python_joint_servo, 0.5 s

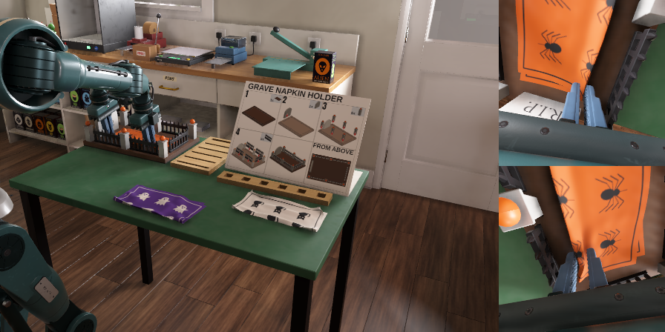R joints 73 0 -96 35 78 -65 -51, 623 -54 46, 17 0 -99, 99 0 17, 16. L joints 74 13 -96 48 78 -64 -51, 623 130 48, 18 0 -98, -98 0 -18, 8. Torso joints 459. Base. Camera -550 -980 634, 82 38 -42, 43 -90 2
right.servo_j([1.275, -0.004, -1.678, 0.607, 1.367, -1.135, -0.891])
right.gripper.move(0.016)
left.servo_j([1.284, 0.235, -1.672, 0.832, 1.354, -1.116, -0.896])
left.gripper.move(0.008)
torso.move(0.459)
base.move(0.000, 0.000, 0.000)

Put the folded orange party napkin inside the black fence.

right.servo_j([1.288, 0.010, -1.675, 0.638, 1.365, -1.148, -0.877])
right.gripper.move(0.017)
left.servo_j([1.296, 0.245, -1.668, 0.854, 1.353, -1.129, -0.887])
left.gripper.move(0.014)
